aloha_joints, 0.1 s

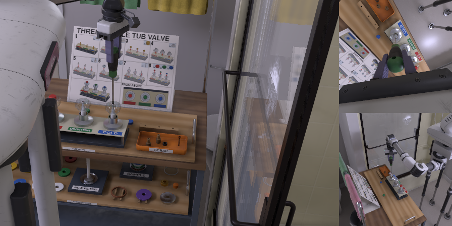R joints -13 109 69 103 66 105 24, 569 -297 1163, 0 0 -100, -86 50 0, 31. Torso joints 670. Base. Camera -644 -339 1700, 85 -10 -52, -8 -99 7
[-0.235, 1.896, 1.201, 1.800, 1.155, 1.840, 0.415, 0.28, 0.670, 0.000, 0.000, 0.000]

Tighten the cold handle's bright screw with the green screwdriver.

[-0.229, 1.887, 1.201, 1.799, 1.160, 1.848, 0.922, 0.19, 0.669, 0.000, 0.000, 0.000]
